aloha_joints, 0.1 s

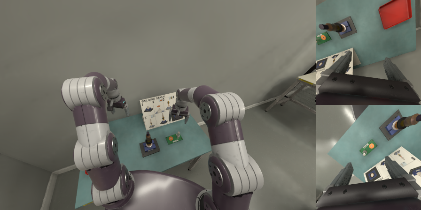R joints -20 29 11 87 0 53 20, 477 -31 308, 0 0 -100, 0 100 0, 94. L joints 23 21 7 96 0 55 -23, 435 354 347, 0 0 -100, 0 100 0, 94. Torso joints 786. Base. Camera 24 21 885, 70 13 -70, 19 -98 0
[0.410, 0.373, 0.127, 1.682, -0.001, 0.961, -0.409, 1.00, -0.356, 0.508, 0.184, 1.524, 0.001, 0.926, 0.355, 1.00, 0.786, 0.000, 0.000, 0.000]

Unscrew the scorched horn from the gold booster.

[0.410, 0.366, 0.128, 1.689, -0.001, 0.958, -0.410, 1.00, -0.356, 0.501, 0.186, 1.531, 0.001, 0.922, 0.355, 1.00, 0.786, 0.008, 0.018, -0.030]
